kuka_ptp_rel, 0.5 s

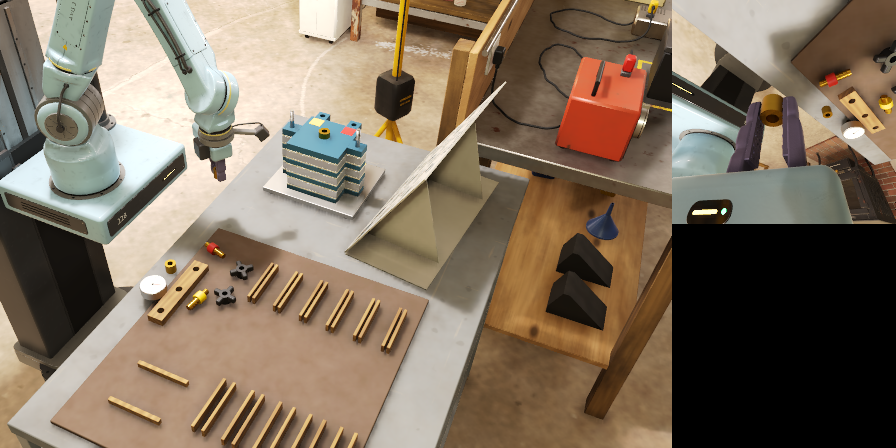R joints -24 16 -26 131 4 42 101, 412 18 147, -1 3 -100, 83 -56 -3, 19. Torso joints 541. Base. Camera 1027 -869 962, -28 69 -66, 91 40 4

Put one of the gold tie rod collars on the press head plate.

PTP_REL {A1 -8.95, A2 -1.32, A3 4.84, A4 -11.83, A5 -9.02, A6 14.17, A7 0.60}
GRIP(0.0)
